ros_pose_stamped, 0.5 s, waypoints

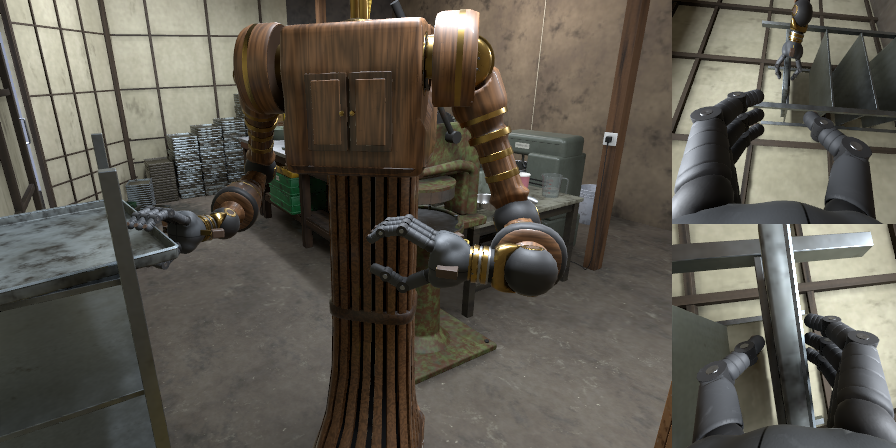R 442 -337 1130, 97 -17 16, -16 3 99, 45, tips 0 -32 145, 23 31 146, 0 31 147, -23 30 146. L 419 120 1138, -7 -100 2, 0 -2 -100, 46, tips 0 32 145, 23 -31 147, 0 -31 146, -23 -31 146. Camera 1093 246 1426, -91 -27 -33, -28 96 -3
right_pose: {position: {x: 0.4423, y: -0.3366, z: 1.1298}, orientation: {x: 0.496, y: 0.416, z: 0.491, w: 0.583}}
right_gripper: {position: 0.0454}
right_thumb: {thumb_x: 0.0000, thumb_y: -0.0322, thumb_z: 0.1449}
right_index: {index_x: 0.0230, index_y: 0.0312, index_z: 0.1463}
right_middle: {middle_x: 0.0000, middle_y: 0.0309, middle_z: 0.1466}
right_ring: {ring_x: -0.0230, ring_y: 0.0302, ring_z: 0.1465}
left_pose: {position: {x: 0.4191, y: 0.1195, z: 1.1379}, orientation: {x: -0.026, y: -0.701, z: 0.712, w: 0.024}}
left_gripper: {position: 0.0457}
left_thumb: {thumb_x: 0.0000, thumb_y: 0.0323, thumb_z: 0.1448}
left_index: {index_x: 0.0230, index_y: -0.0310, index_z: 0.1468}
left_middle: {middle_x: 0.0000, middle_y: -0.0310, middle_z: 0.1465}
left_ring: {ring_x: -0.0230, ring_y: -0.0313, ring_z: 0.1464}

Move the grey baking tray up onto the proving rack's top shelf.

right_pose: {position: {x: 0.4285, y: -0.3139, z: 1.1335}, orientation: {x: 0.493, y: 0.420, z: 0.495, w: 0.580}}
right_gripper: {position: 0.0453}
right_thumb: {thumb_x: 0.0000, thumb_y: -0.0322, thumb_z: 0.1450}
right_index: {index_x: 0.0230, index_y: 0.0312, index_z: 0.1460}
right_middle: {middle_x: 0.0000, middle_y: 0.0310, middle_z: 0.1464}
right_ring: {ring_x: -0.0230, ring_y: 0.0302, ring_z: 0.1462}
left_pose: {position: {x: 0.4190, y: 0.1193, z: 1.1382}, orientation: {x: -0.026, y: -0.701, z: 0.712, w: 0.024}}
left_gripper: {position: 0.0458}
left_thumb: {thumb_x: 0.0000, thumb_y: 0.0325, thumb_z: 0.1446}
left_index: {index_x: 0.0230, index_y: -0.0302, index_z: 0.1464}
left_middle: {middle_x: 0.0000, middle_y: -0.0312, middle_z: 0.1464}
left_ring: {ring_x: -0.0230, ring_y: -0.0314, ring_z: 0.1463}
